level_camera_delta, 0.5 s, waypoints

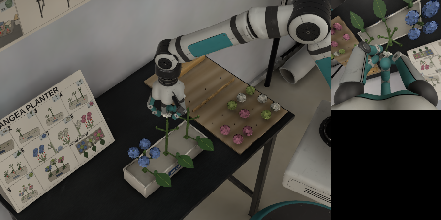R 6 1300 1103, 0 100 -1, -84 1 55, 33, tips 0 -24 147, -11 5 125, 16 23 147, 12 -18 99, -24 -8 147. Base. Camera 1545, 0 76 65, 100 0 0

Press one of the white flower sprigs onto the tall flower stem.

R500513500500500500485t500500500i499500499m496496498r499501502l505503498 B500500500
